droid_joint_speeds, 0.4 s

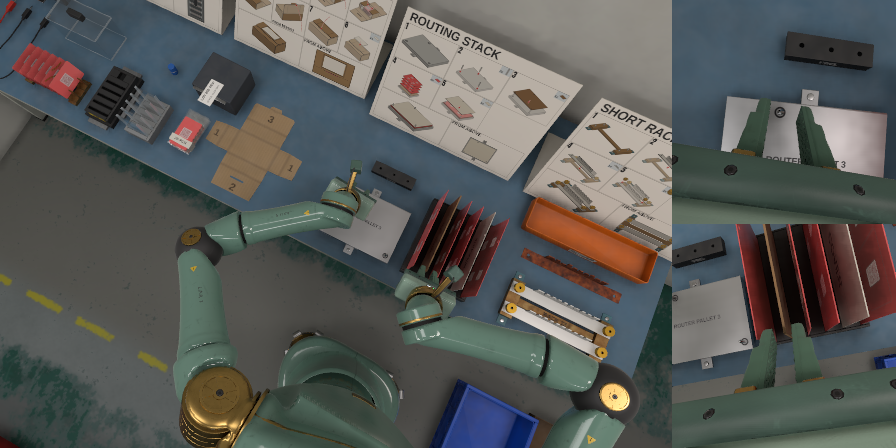R joints 103 11 -104 115 88 -102 -41, 459 10 167, 55 2 -84, 4 -100 0, 17. L joints 60 46 -66 101 63 -82 -106, 583 241 70, 53 -2 -85, -6 -100 -1, 28. Torso joints 313. Base. Camera 290 151 1101, 18 9 -98, 48 -87 0

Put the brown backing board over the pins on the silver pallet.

[-0.17, 0.00, -0.05, -0.19, -0.23, 0.13, -0.17, 0.84, -0.17, 0.14, -0.02, 0.34, -0.71, 0.15, 0.13, 0.75, 0.000, 0.000, 0.000, 0.000]
